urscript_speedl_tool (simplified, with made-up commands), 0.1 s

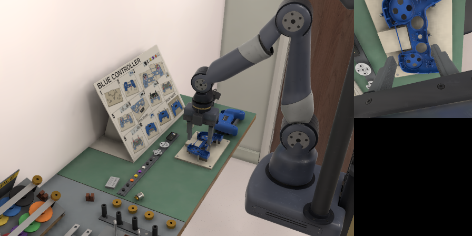R 107 797 1206, 0 100 0, 93 0 -36, 61. Base. Camera 858, 2 51 86, 100 -4 0

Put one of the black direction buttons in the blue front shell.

speedl(in_tool([-0.096, -0.131, -0.021, -0.04, 0.00, -1.65]), a=5)
rq_move(135)
set_base([0.000, 0.000, 0.00])
